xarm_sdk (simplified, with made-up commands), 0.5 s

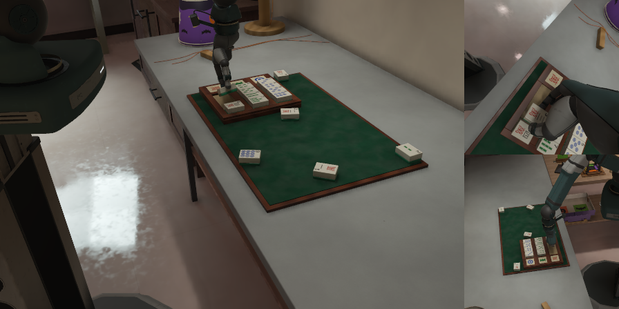R 395 316 945, 15 -59 -79, -23 76 -61, 18, tips 15 23 124, 15 69 125, 7 44 66. Base. Camera 489 -762 1412, -7 84 -53, 100 5 -6
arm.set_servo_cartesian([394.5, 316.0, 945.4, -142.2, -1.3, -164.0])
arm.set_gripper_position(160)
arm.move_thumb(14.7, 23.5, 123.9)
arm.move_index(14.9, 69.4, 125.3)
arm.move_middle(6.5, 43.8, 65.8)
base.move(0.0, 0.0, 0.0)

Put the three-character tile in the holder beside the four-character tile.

arm.set_servo_cartesian([393.9, 314.9, 924.1, -142.5, -0.9, -164.6])
arm.set_gripper_position(30)
arm.move_thumb(15.0, 27.5, 123.1)
arm.move_index(16.0, 64.3, 124.3)
arm.move_middle(6.6, 44.3, 65.4)
base.move(0.2, 0.0, 0.0)
